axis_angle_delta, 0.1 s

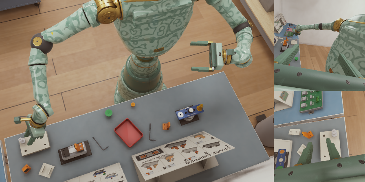R 373 -740 1026, 24 -58 -78, -97 -18 -16, 37. L 326 65 1299, -37 -93 -7, -93 36 9, 110. Base. Camera 789 -419 2288, -36 18 -92, 33 94 5

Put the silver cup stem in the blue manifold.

right position: -2.3 -3.8 -2.1; rotation: -0.42 0.56 0.71 9.7
left position: 0.0 0.0 0.0
base: 0.0 0.0 0.0
